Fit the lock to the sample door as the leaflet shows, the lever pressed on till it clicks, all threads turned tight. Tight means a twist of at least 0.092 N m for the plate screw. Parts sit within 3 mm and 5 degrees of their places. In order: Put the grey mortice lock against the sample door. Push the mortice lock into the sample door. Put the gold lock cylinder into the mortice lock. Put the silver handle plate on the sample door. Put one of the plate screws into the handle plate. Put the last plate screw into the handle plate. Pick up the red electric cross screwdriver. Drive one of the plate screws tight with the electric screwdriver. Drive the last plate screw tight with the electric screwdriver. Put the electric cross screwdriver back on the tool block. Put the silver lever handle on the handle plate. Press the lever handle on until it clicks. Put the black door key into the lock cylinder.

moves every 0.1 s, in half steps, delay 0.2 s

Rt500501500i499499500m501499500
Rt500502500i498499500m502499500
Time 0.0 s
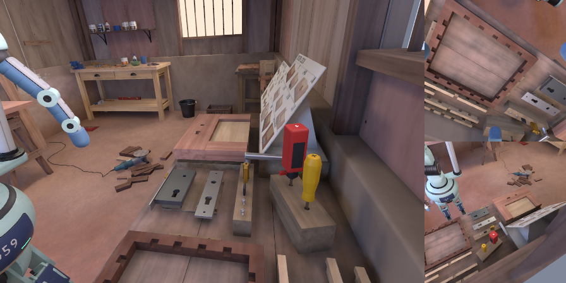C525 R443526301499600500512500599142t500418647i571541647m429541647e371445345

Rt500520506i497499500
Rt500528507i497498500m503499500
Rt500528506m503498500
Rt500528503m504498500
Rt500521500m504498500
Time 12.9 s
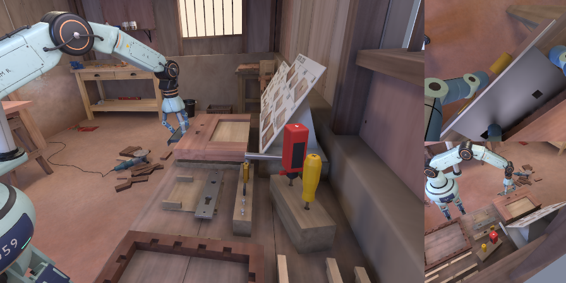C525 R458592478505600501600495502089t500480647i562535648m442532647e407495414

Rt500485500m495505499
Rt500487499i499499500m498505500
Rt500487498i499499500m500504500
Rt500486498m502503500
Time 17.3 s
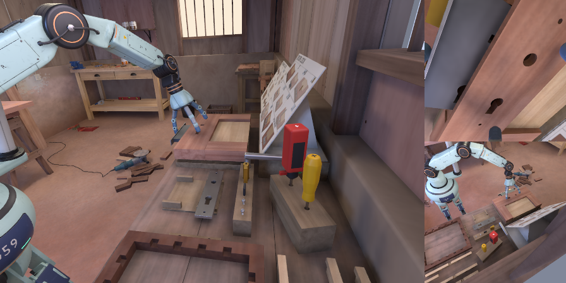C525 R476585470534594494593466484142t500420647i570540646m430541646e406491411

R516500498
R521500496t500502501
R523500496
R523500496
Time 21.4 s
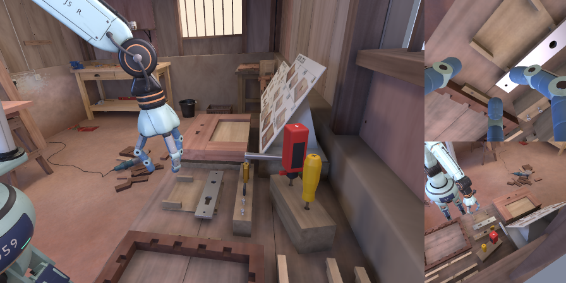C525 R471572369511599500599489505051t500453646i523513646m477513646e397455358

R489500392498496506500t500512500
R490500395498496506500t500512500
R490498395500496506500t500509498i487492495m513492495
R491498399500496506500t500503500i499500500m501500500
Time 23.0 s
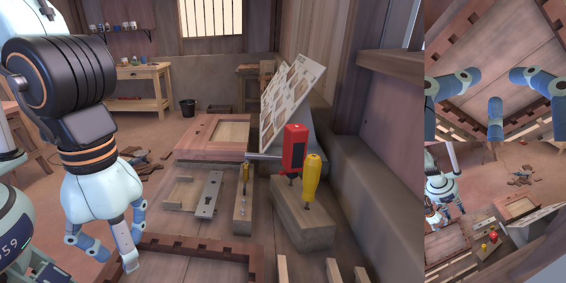C525 R464571308500600500599500515036t500474646i522513646m478513647e398458336

B504505503
B509510505
B514515508
B519521511
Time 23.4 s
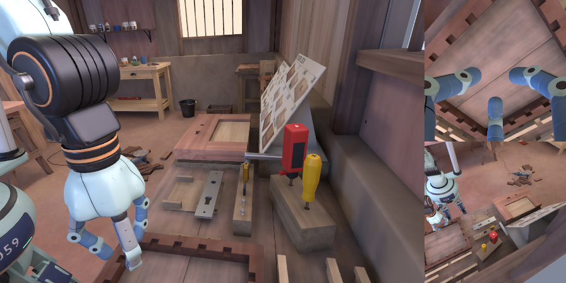C525 R465571310500600500599500516036t500474646i522513646m478513647e399458337

B523525513
B526529515
B528532517
B530534518
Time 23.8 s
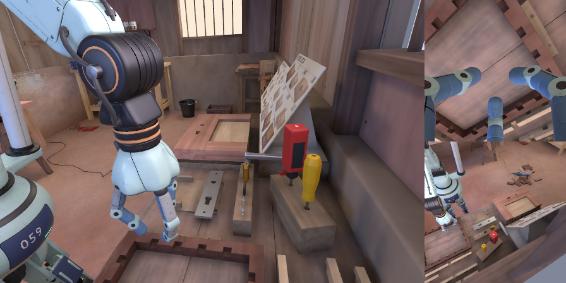C525 R476571322500600500598500519036t500474646i522513646m478513647e408458346

B532535519
B533536520
B532536520
B531536519
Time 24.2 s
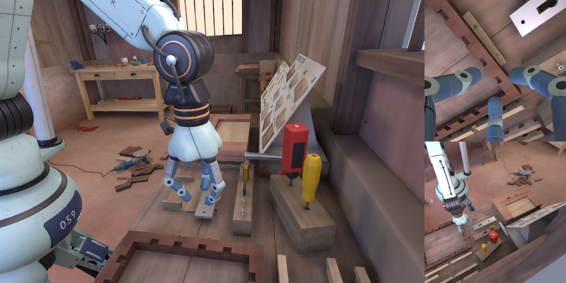C525 R491571340500600500597500524036t500474646i522513646m478513647e423458362

B530534518
B528531517
B526528515
B523525513
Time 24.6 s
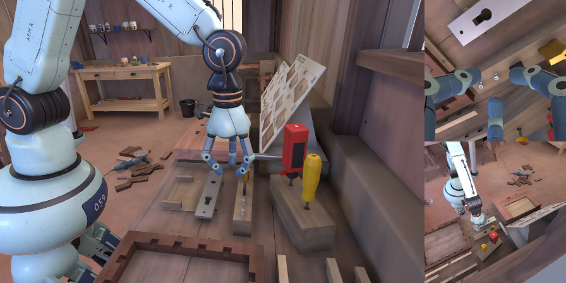C525 R509571365500600500595500530036t500474646i522513646m478513647e438458380

B519521511
B514516509
B510511506
B505506503
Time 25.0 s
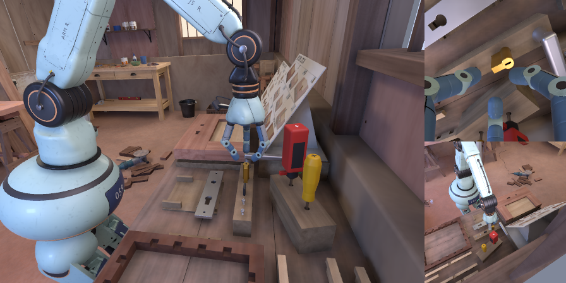C525 R518571379500600500594500534036t500474646i522513646m478513647e448458394

hold
hold
hold
hold
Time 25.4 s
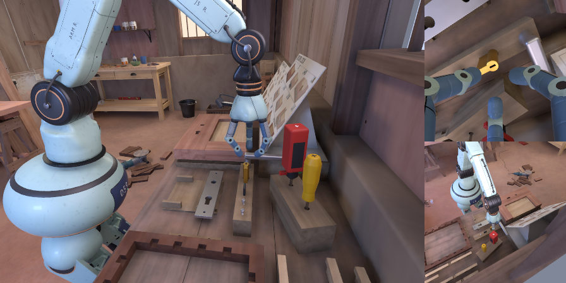C525 R521571384500600500594500535036t500474646i522513646m478513647e451458398

hold
hold
hold
R495516502
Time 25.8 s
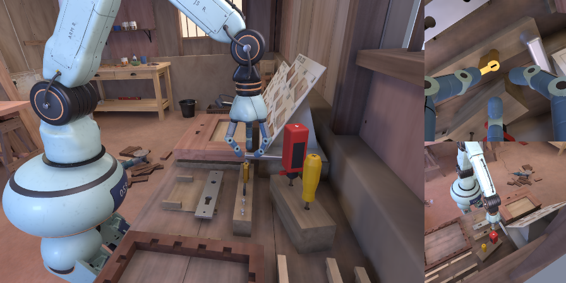C525 R521571384500600500594500535036t500474646i522513646m478513647e451458398

R492534503500502500500
R495540502
R497536501
R497528501
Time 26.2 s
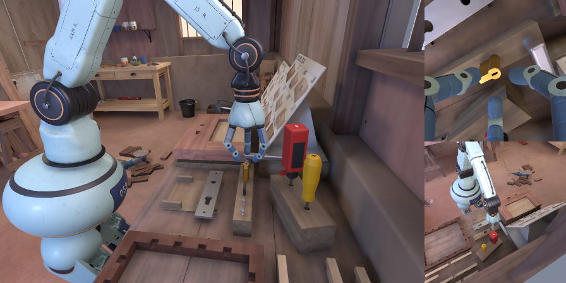C525 R520576384500600500594500534036t500474646i522513646m478513647e452459398

R500520500
R500510500
R500504500
hold
